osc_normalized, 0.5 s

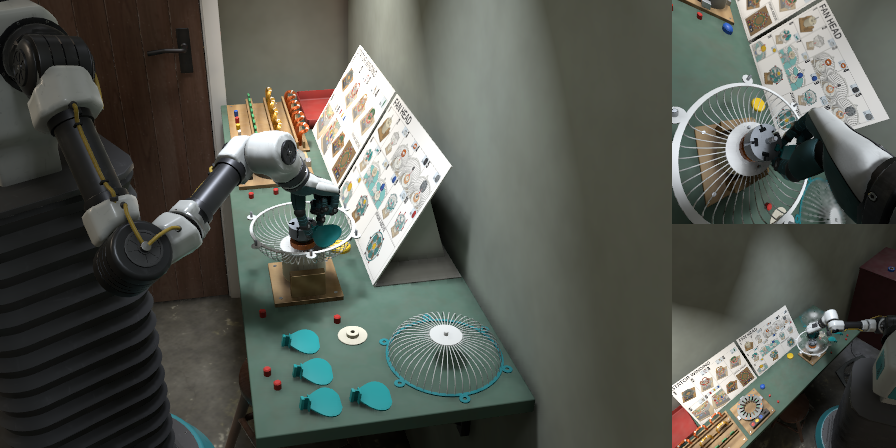R 402 -348 146, 2 -11 -99, 97 23 -1, 9, tips 16 30 124, 16 62 126, 7 45 63, -10 43 56, -22 41 51. Base. Camera -338 -1302 848, 55 67 -50, 77 -64 -1

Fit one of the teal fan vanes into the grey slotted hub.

[-0.064, -0.010, -0.018, -0.004, -0.004, -0.535, 1.00, 0.000, 0.000, 0.000, 0.000, 0.000, 0.000, 0.000, 0.000, 0.000, 0.000, 0.000, 0.000, 0.000, 0.000, 0.000, 0.000, 0.000, 0.000]
